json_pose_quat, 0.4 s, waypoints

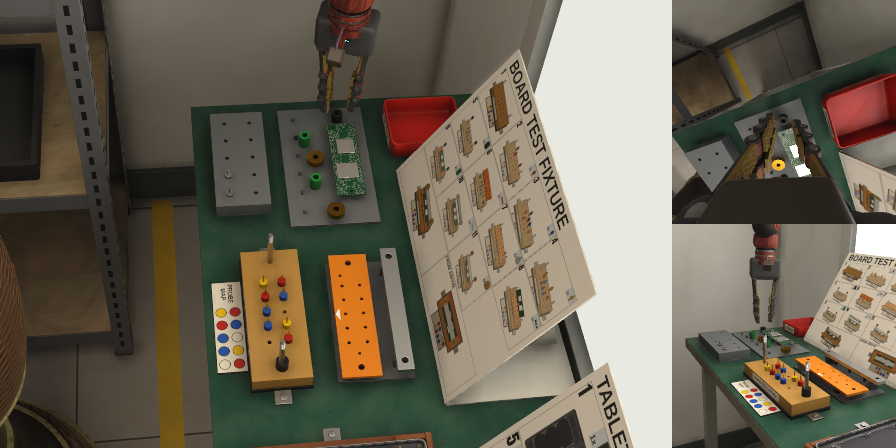R 788 -23 61, -1 0 -100, 65 -76 -1, 28. Camera -51 -949 1386, 41 44 -80, 79 -61 7
{"arm": {"position": [0.788, -0.023, 0.061], "rotation": [0.002, -0.938, -0.347, 0.004], "gripper": 0.028}}

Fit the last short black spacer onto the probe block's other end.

{"arm": {"position": [0.788, -0.023, 0.037], "rotation": [0.002, -0.941, -0.339, 0.004]}}
